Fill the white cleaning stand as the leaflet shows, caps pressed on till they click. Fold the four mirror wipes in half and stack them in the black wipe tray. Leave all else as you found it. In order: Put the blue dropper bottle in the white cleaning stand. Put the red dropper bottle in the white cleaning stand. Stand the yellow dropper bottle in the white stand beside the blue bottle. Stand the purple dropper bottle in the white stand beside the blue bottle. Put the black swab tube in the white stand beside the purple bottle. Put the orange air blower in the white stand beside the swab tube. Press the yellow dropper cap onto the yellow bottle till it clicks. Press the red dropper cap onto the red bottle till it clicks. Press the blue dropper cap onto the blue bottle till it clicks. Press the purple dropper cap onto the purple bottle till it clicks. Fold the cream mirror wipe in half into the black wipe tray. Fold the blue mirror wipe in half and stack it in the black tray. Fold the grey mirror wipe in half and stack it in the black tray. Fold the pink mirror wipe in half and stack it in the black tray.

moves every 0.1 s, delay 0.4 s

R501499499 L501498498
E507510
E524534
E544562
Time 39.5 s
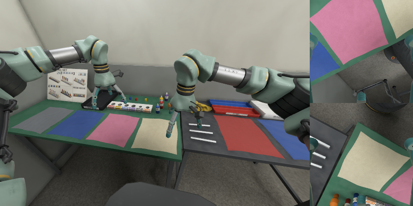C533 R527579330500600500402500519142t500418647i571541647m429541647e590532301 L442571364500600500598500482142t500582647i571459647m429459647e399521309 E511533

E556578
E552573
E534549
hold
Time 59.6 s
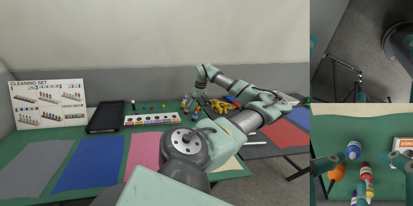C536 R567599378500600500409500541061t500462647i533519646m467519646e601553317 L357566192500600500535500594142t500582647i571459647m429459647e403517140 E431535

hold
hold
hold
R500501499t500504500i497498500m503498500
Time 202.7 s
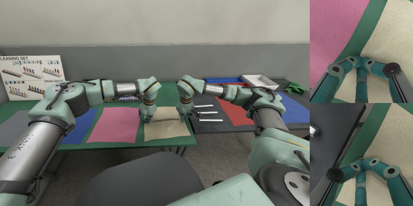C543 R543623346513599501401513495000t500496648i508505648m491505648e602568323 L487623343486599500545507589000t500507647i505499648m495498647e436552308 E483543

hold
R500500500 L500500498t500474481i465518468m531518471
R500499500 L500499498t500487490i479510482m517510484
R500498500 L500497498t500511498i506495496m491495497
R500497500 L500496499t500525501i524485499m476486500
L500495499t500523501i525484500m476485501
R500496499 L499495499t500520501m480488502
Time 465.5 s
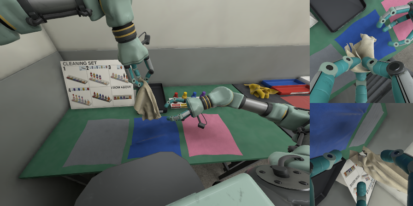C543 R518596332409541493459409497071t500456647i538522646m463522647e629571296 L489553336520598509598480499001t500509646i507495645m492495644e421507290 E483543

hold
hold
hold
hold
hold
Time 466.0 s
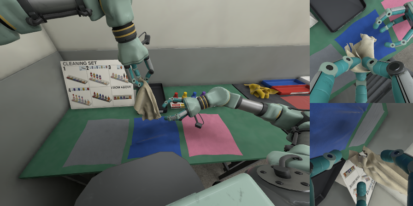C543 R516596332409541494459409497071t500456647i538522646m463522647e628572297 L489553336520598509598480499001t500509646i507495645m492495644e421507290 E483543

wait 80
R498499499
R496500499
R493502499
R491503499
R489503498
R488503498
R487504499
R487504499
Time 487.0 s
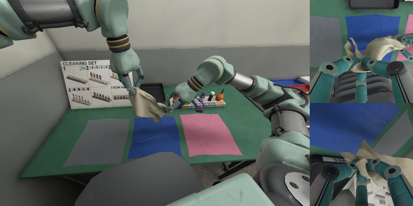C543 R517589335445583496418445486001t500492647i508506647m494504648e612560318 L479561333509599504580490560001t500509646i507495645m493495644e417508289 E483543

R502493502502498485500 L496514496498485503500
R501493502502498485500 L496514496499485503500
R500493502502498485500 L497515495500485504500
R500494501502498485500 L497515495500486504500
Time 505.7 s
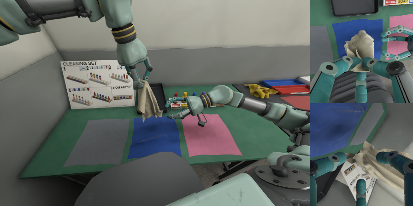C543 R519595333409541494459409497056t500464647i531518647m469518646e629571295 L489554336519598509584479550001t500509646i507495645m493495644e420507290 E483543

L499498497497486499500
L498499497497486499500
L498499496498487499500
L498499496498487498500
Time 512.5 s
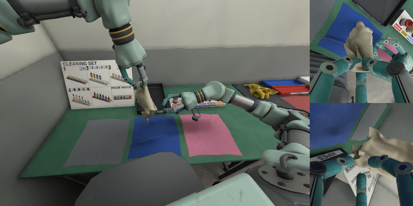C543 R515595341409541494459409497031t500476647i520511646m480512646e624576301 L488554333519598509532485593001t500509646i507495645m493495644e418507289 E483543

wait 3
R498499495
R497500492
R496501488
R494501486
R492502487
R490503488
R487504493
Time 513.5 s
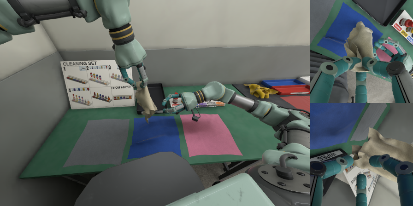C543 R514595340409541494459409497031t500476647i520512646m480512646e624576301 L488554333519598509532485593001t500509646i507495645m493495644e418507289 E483543

R485505496
R484505500
R483505502
R484505504
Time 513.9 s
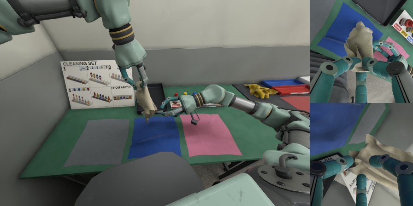C543 R512596336409541494459409497031t500476647i520512646m480512646e624577301 L488554333519598509532485593001t500509646i507495645m493495644e418507289 E483543

R484505504
R485504503
R487503501
R490501500
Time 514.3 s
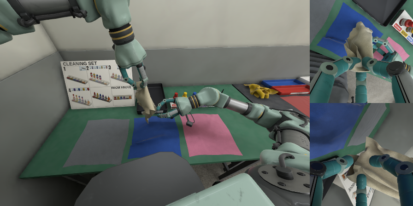C543 R506599336409541493459409497031t500476647i520512646m480512646e620581305 L488554333519598509532485593001t500509646i507495645m493495644e418507289 E483543

R493500499
R496500499
hold
hold
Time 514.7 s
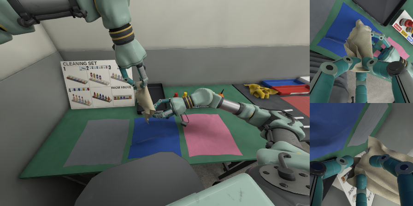C543 R501600337409541493459409497031t500476647i520512646m480512646e616583308 L488554333519598509532485593001t500509646i507495645m493495644e418507289 E483543

hold
hold
hold
hold
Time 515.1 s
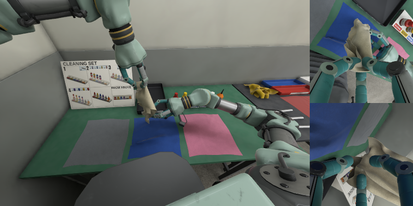C543 R500601337409541494459409497031t500476647i520512646m480512646e615584308 L488554333519598509532485593001t500509646i507495645m493495644e418507289 E483543

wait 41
R497499498t500503500i498499500m501499500
R496500498t500506500i496498500m503498500
R495500497
R496499498t500506500i496498500m504498500
R496499498t500506500i496498500m504498500
R496499498t500506500i496498500m504498500
R496499498t500506500i496497500m504498500
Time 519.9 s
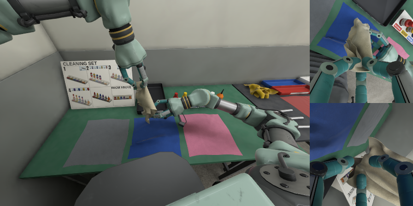C543 R499601337409541494459409497026t500480647i518511646m481511646e615584309 L488554333519598509532485593001t500509646i507495645m493495644e418507289 E483543

R496498498t500506500i496497500m504498500
R496497498t500506500i496497500m504498500
R496496498t500506500i496498500m504497500
R497496498t500506500i495498500m504497500
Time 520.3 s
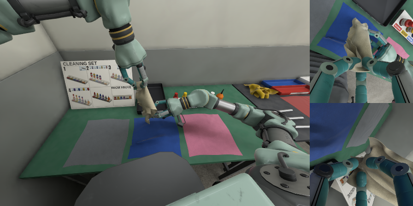C543 R498601337409541494459409497014t500487647i514508647m486509646e614585309 L488554333519598509532485593001t500509646i507495645m493495644e418507289 E483543

R497496498t500506500i495498500m504497500
Rt500505499i495497500m504497500
R498497499i494496499m505497500
R499498499i493495498m506496499
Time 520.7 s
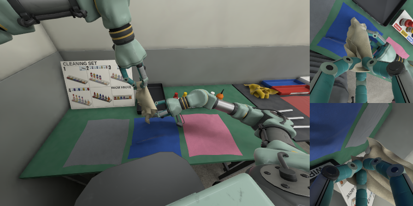C543 R497601337409541494459409497003t500494647i510506647m490506647e613585310 L488554333519598509532485593001t500509646i507495645m493495644e418507289 E483543

Ri492494498m507495498
Rm508495498
Rt500512494i487492492m512493493
Rt500521488i476486482m523487483
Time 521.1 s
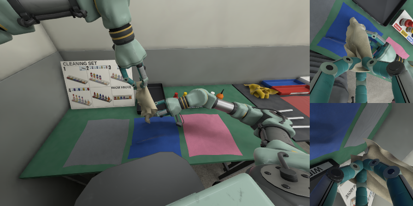C543 R497600337409541494459409497000t500496649i508505649m492505648e613585310 L488554333519598509532485593001t500509646i507495645m493495644e418507289 E483543

Rt500529480i466480469m533481470
Rt500531477i465479466m535480467
Rt500530478
hold
Rm534479468
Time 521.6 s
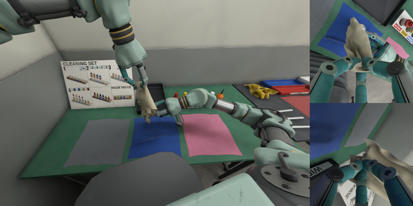C543 R497600337409541494459409497000t500496648i505505649m495504648e613585310 L488554333519598509532485593001t500509645i507495645m493495644e418507289 E483543

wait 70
R501498499t500524482i471481472m529482473
R504497499t500505492i489492488m511492488 L499497498
R507496499t500486498i511504497m490505497 L499496498
R509495500t500480499i517509499m484509499 L499495498
R510495500t500483501 L500494499
R511496501t500490501m490506502 L500493499
R511497501 L500492499
R511498502500500501500 L499491498
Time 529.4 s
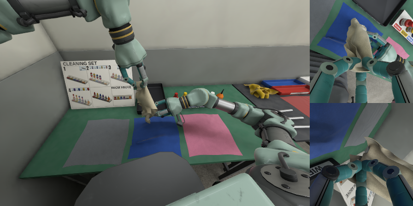C544 R498600337409541494459409497004t500489645i509505645m491505644e615583309 L488553333519598509532485593001t500509645i507495645m493495644e418506288 E483543

R510499503500500504500 L499490498
R509501504499500508500 L499490498
R508503505499500511500 L499489499
R508504507499500513500 L499489499
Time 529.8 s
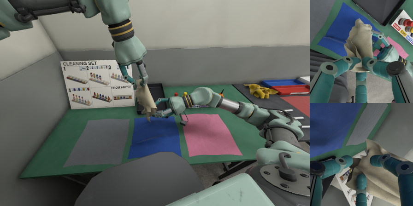C543 R502599338409541494459409497034t500475647i522513647m479512646e617582307 L488551333519598509532485593001t500509645i507495645m493495644e419505288 E483543

R506504508500500513500 L499488499
R505504508500500511500 L499489498
R503504506500501509500 L499491498
R502503504499501506500 L499494498
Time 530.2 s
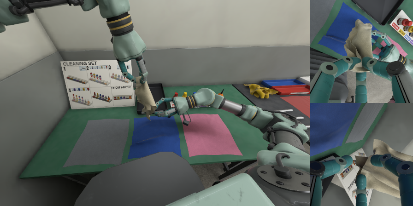C543 R506599340405532493468405498035t500475647i522513647m478513647e619586303 L488548333519598509532485593001t500509645i507495645m493495644e420503287 E483543

R501501501
R500499500500500501500
hold
hold
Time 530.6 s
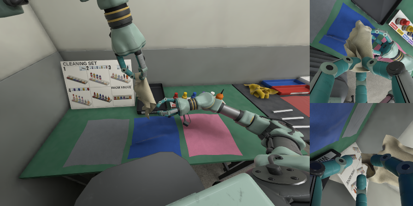C543 R507601343402519493481402498035t500475647i522513647m478513647e618592300 L488545333519598509532485593001t500509645i507495645m493495644e421502286 E483543

hold
hold
hold
hold
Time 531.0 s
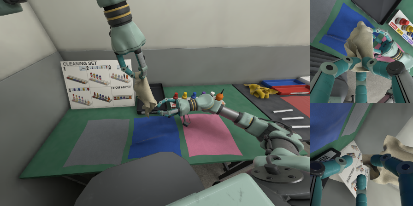C543 R508601343402517493483401499035t500475647i522513647m478513647e618592300 L488544333519598509532485593001t500509645i507495645m493495644e421501286 E483543

hold
hold
hold
hold
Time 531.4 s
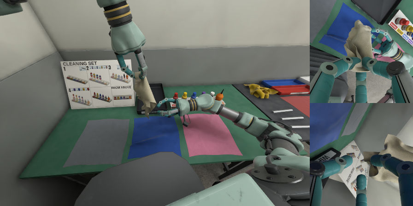C543 R508601343402517493483401499035t500475647i522513647m478513647e618592300 L488544333519598509532485593001t500509645i507495645m493495644e421501286 E483543

hold
R500499498 L499498498500497500500
R501499498 L499498498499495499500
R502499498 L499498498499491499500
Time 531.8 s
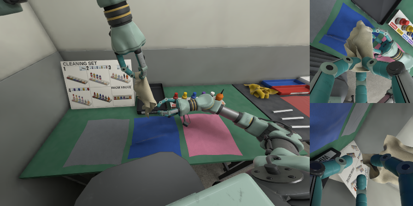C543 R508601343402517493483402499035t500475647i522513647m478513647e618592300 L488545333519598509532485593001t500509645i507495645m493495644e421501286 E483543

R502498498 L500499498498489499500
R502498498 L500499498498486499500
R503498498 L500499498497484498500
R503498497 L499499498497483498500
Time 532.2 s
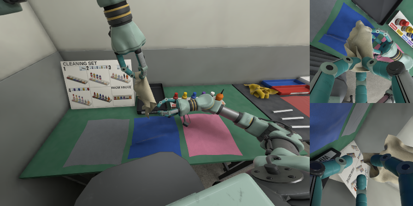C543 R508601343402517493483402499035t500475647i522513647m478513647e618592299 L488544333519598510528485595001t500509645i507495645m493495644e421501286 E483543

R503498497 L499499497497483498500
R502498497 L499499497498484498500
R502498497 L500498497498484498500
R502498497 L500498498497483498500
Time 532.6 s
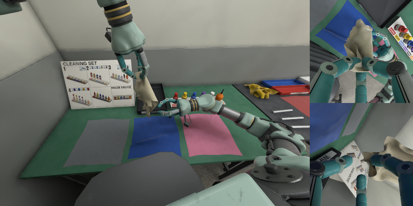C543 R509601343402517494483402499035t500475647i522513647m478513647e619592299 L488544333519598510511488599001t500509645i507495645m493495644e421501286 E483543

R502498497 L500498498497483499500
L500499498497483499500
R501498497 L500499498498484498500
R500498497 L499499498497484498500t500490495
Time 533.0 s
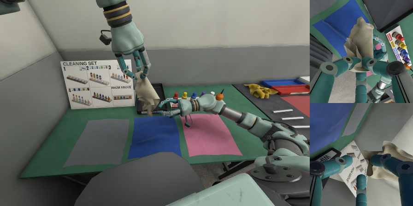C543 R510601342402517493483402499035t500475647i522513647m478513647e620591298 L488544333520597511491491599001t500509645i507495645m493495644e420501286 E483543

R500498497 L499499498497483498500
R499498497 L499499498497483498500
R500497497 L500499498497483498500
R500497496 L500499498497484498500
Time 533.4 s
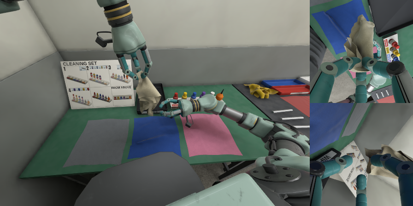C543 R511601341402517493483402499035t500475647i522513647m478513647e621591297 L488544333519597511470495595001t500509645i507495645m493495644e420501286 E483543

R499497496 L500498498497484498500
R499497496 L500498498497484498500
R499497497 L500499498497483498500
R499497497 L500499498497483498500
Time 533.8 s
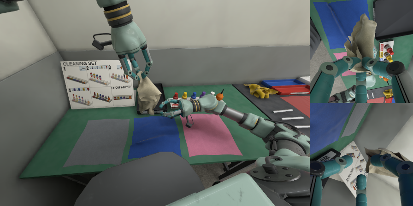C543 R511600341402517494483402499035t500475647i522513647m478513647e621590297 L488544333519597511451499587001t500508646i507495645m493495644e421501285 E483543

R499497497 L500499498497483498500
R499496496 L500498498497483498500
L500499498497484498500
R499496496 L500499499497485498500
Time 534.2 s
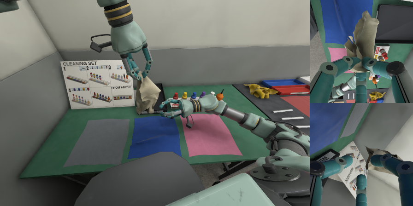C543 R511600340402517493483402499035t500475647i522513647m478513647e621590297 L488544332519597512434504575001t500508646i507495645m493495644e421501285 E483543

L500499499497487499500
R499497497 L499499499498490499500
L499499498499493499500
hold
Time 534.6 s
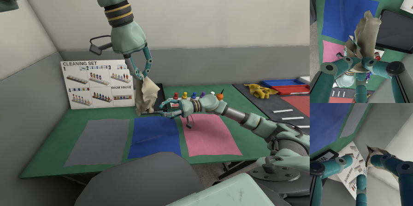C543 R511599339402517493483402499035t500475647i522513647m478513647e622589297 L489544332519597512421508560001t500508646i507495645m493495644e421500285 E483543

hold
hold
hold
hold
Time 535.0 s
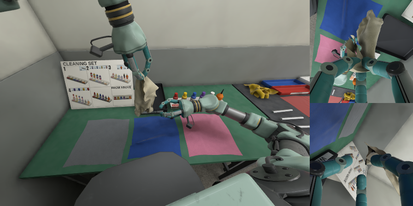C543 R511599339402517494483401499035t500475647i522513647m478513647e622589297 L489544332519598512414511550001t500508646i507495645m493495644e421500285 E483543

hold
hold
hold
hold
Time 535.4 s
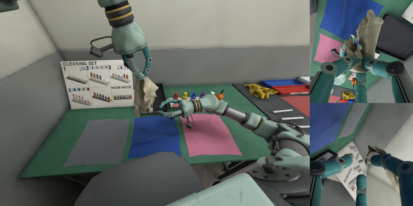C543 R511599339402517493483402499035t500475647i522513647m478513647e622589297 L489544332519597512414511550001t500508646i507495645m493495644e421500285 E483543

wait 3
R497498499500498500500t500497500i502501500m498501500
R495497500500495500500
R491497501500492500500m498501500
R489497501500489500500
R487497500500487500500
